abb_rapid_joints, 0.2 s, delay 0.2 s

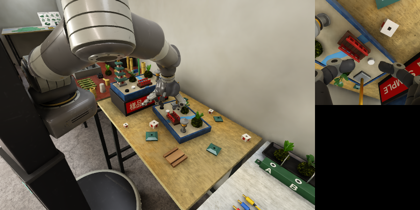R joints 102 63 77 126 -90 63 -102, 427 -268 105, 17 6 -98, -20 98 2, 45, tips 0 -36 159, 30 124 157, 0 32 159, -30 121 161. Torso joints 782. Base. Camera -175 -585 581, 70 44 -56, 54 -84 0
MoveAbsJ [102.2,62.8,76.7,125.5,-90.4,63.2,-102.4], vmax, fine, tool0;
g_MoveTo 44.9;
Set_thumb [0.0,-36.4,158.5];
Set_index [30.3,124.3,157.3];
Set_middle [0.0,31.8,159.3];
Set_ring [-30.3,120.7,160.6];
Set_torso [782.0];
Set_base [0.0,0.0,0.0];

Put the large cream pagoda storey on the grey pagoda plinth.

MoveAbsJ [96.4,60.6,69.0,133.0,-97.7,64.5,-69.4], vmax, fine, tool0;
g_MoveTo 45.2;
Set_thumb [0.0,-35.1,157.8];
Set_index [30.3,124.5,156.5];
Set_middle [0.0,33.0,160.5];
Set_ring [-30.3,124.5,157.0];
